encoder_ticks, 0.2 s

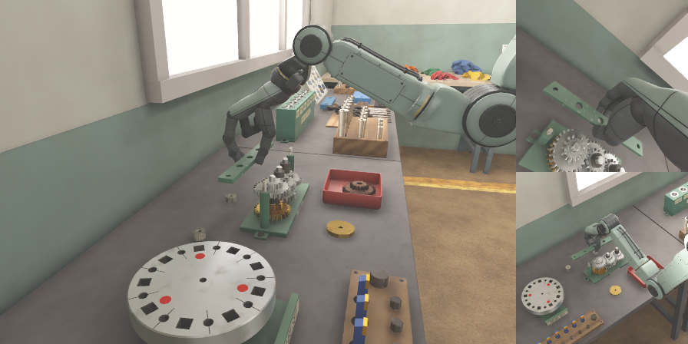R joints -5 18 99 -2 -80 4, 688 66 136, 1 1 -100, 100 2 1, 25, tips 20 35 148, 30 79 150, 9 79 150, -14 51 67. Torso joints 743. Base. Camera 417 767 395, 32 -87 -37, -94 -34 -1
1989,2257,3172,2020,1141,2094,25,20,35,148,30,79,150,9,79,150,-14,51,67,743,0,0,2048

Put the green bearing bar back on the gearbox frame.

2028,2215,3270,2045,1079,2052,10,23,68,136,29,64,145,8,63,143,-14,51,68,743,0,0,2048
